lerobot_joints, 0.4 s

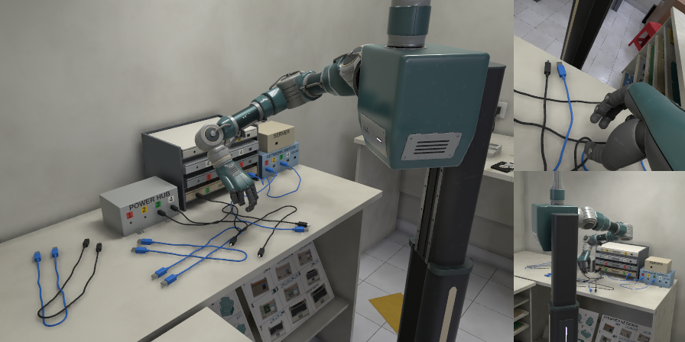R joints 45 67 -67 98 -78 88 81, 350 -298 88, -11 -16 -98, -60 80 -7, 25, tips 15 27 125, 24 66 125, 6 67 125, -10 40 66, -22 39 60. Torso joints 824. Base. Camera 425 785 639, -9 -92 -38, -99 11 -1
{"j1.pos": 44.6, "j2.pos": 67.3, "j3.pos": -67.1, "j4.pos": 97.6, "j5.pos": -77.8, "j6.pos": 88.0, "j7.pos": 81.2, "grip.pos": 26, "thumb_x.pos": 14.7, "thumb_y.pos": 26.7, "thumb_z.pos": 124.7, "index_x.pos": 23.5, "index_y.pos": 66.2, "index_z.pos": 125.3, "middle_x.pos": 6.3, "middle_y.pos": 66.5, "middle_z.pos": 125.4, "ring_x.pos": -9.9, "ring_y.pos": 40.0, "ring_z.pos": 66.1, "little_x.pos": -21.5, "little_y.pos": 39.1, "little_z.pos": 59.6, "t1.pos": 824.4, "forward.pos": 0.0, "left.pos": 0.0, "turn_left.pos": 0.0}

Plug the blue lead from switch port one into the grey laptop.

{"j1.pos": 34.6, "j2.pos": 80.5, "j3.pos": -66.1, "j4.pos": 108.7, "j5.pos": -68.7, "j6.pos": 66.7, "j7.pos": 94.8, "grip.pos": 26, "thumb_x.pos": 14.9, "thumb_y.pos": 26.8, "thumb_z.pos": 124.7, "index_x.pos": 23.6, "index_y.pos": 66.4, "index_z.pos": 125.3, "middle_x.pos": 6.5, "middle_y.pos": 66.9, "middle_z.pos": 125.4, "ring_x.pos": -9.9, "ring_y.pos": 39.9, "ring_z.pos": 65.6, "little_x.pos": -21.1, "little_y.pos": 39.1, "little_z.pos": 59.3, "t1.pos": 824.4, "forward.pos": 0.0, "left.pos": -0.1, "turn_left.pos": 0.0}
